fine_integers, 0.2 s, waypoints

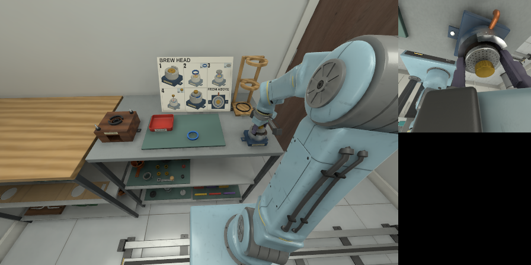R 426 -91 78, 0 1 -100, 49 -87 -1, 57. Base. Camera 20 181 516, 68 -3 -73, -4 -100 0
42606,-9099,7806,-30299,-7929,37,5677,0,0,0

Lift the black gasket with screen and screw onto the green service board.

42605,-9099,8306,-30299,-7941,24,5208,2,-12,0
